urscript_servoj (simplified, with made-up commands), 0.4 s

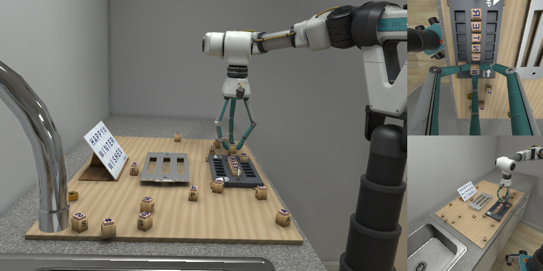R joints 62 66 -69 120 -102 92 -74, 381 -248 75, -1 0 -100, 58 -81 0, 22, tips 0 -19 199, 16 9 199, -13 7 198. Torso joints 461. Base. Camera 935 611 360, -45 -86 -25, -89 46 5
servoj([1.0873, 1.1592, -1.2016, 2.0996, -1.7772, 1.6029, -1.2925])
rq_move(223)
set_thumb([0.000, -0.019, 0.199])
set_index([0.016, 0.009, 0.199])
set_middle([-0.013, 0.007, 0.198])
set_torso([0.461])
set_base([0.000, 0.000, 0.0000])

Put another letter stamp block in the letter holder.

servoj([1.0708, 1.1542, -1.2101, 2.0893, -1.8017, 1.5765, -1.3075])
rq_move(245)
set_thumb([0.000, -0.012, 0.197])
set_index([0.008, -0.001, 0.196])
set_middle([-0.011, 0.005, 0.198])
